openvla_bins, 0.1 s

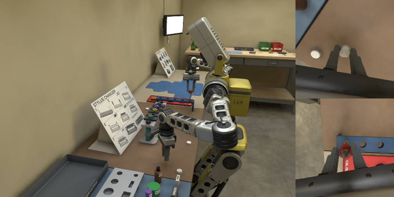R 307 -59 1738, -1 98 18, -100 -1 1, 28. L 84 274 1152, 0 94 35, -25 -34 91, 24. Base. Camera 707, 0 -94 -35

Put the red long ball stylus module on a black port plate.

120 122 115 128 128 128 0 128 128 128 128 128 128 0 128 128 128
